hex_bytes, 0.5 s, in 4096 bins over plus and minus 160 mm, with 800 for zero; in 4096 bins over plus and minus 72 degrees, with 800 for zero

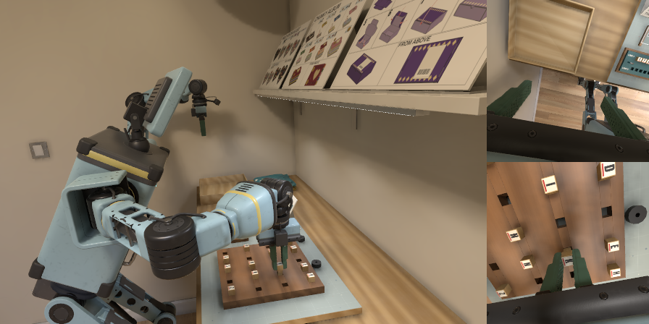R 60 483 761, 0 100 0, 99 0 14, 16. L -208 203 1472, 0 100 0, 16 0 -99, 110. Base. Camera 554, -2 24 97, 100 8 0

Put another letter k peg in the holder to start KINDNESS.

ABD73F586800800800FFF800800800800800800000800800800
